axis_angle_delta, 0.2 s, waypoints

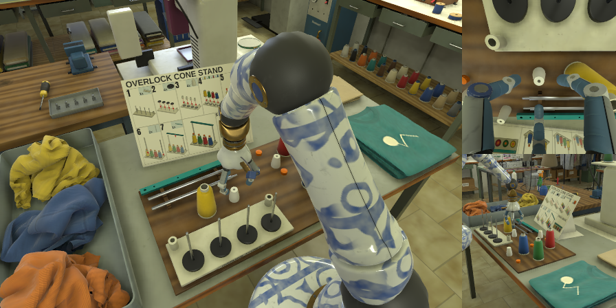R 501 4 96, 0 0 -100, 51 86 0, 67, tips 0 -42 146, 36 21 146, -36 21 147. Base. Camera 28 261 732, 63 -33 -70, -47 -88 -1

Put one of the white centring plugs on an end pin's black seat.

position: 0.0 0.0 -2.0; gripper: 4.6; thumb: 0.0 1.2 0.0; index: -1.0 -0.6 0.0; middle: 1.0 -0.6 0.0
base: 0.0 0.0 0.0
